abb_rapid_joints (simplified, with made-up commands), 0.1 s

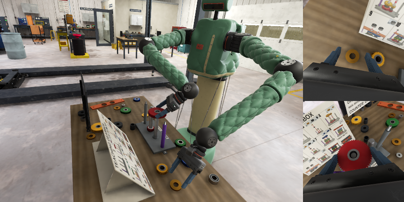R joints 86 0 -107 78 -128 105 131, 851 137 955, 47 -58 -67, -78 -63 0, 97. L joints 83 44 -115 70 -102 23 24, 1020 412 812, 59 -16 -79, -26 -97 0, 74. Torso joints 757. Base. Camera 1469 635 1395, -67 -60 -43, -69 72 6
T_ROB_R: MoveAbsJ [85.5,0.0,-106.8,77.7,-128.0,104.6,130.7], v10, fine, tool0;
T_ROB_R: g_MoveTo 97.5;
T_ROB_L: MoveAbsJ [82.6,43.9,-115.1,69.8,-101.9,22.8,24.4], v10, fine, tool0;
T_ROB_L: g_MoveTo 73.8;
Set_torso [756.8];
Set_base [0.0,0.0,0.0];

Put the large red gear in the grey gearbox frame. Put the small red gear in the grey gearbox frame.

T_ROB_R: MoveAbsJ [85.1,-0.3,-107.3,77.3,-128.4,104.5,130.9], v20, fine, tool0;
T_ROB_R: g_MoveTo 85.0;
T_ROB_L: MoveAbsJ [82.0,43.6,-115.0,69.3,-102.4,22.3,24.7], v30, fine, tool0;
Set_base [0.0,-0.1,0.0];
